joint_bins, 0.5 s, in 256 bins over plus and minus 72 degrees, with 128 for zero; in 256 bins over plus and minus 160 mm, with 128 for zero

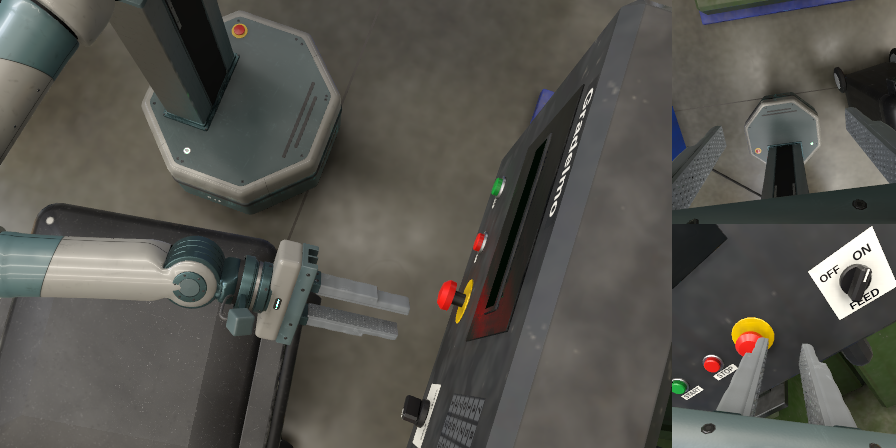R joints 97 104 -103 122 -148 12 -80, 580 -551 1246, 97 15 -21, -4 -71 -70, 34. L joints 123 4 -88 82 122 -98 80, 513 -85 1393, 0 0 -100, 0 -100 0, 128. Torso joints 835. Camera 534 -643 2116, -7 20 -98, 94 35 0

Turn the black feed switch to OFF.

127 123 124 102 131 104 124 88 128 128 128 128 128 128 128 255 128
